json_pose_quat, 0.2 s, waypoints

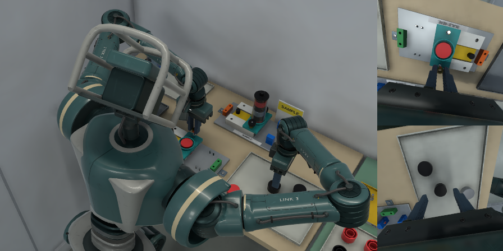R 414 -200 81, -1 0 -100, -96 -26 1, 63. L 361 117 87, 1 0 -100, -16 99 0, 15. Base. Camera -390 -606 1192, 49 49 -72, 71 -70 1
{"right": {"position": [0.414, -0.200, 0.081], "rotation": [0.005, 0.794, -0.607, -0.004], "gripper": 0.063}, "left": {"position": [0.361, 0.117, 0.087], "rotation": [0.005, -0.080, 0.997, -0.001], "gripper": 0.015}, "base": [0.000, 0.000, 0.000]}

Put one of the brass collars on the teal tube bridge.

{"right": {"position": [0.413, -0.199, 0.081], "rotation": [0.005, 0.798, -0.602, -0.002]}, "left": {"position": [0.361, 0.117, 0.081], "rotation": [0.004, -0.087, 0.996, 0.003], "gripper": 0.009}, "base": [0.000, 0.001, 0.000]}
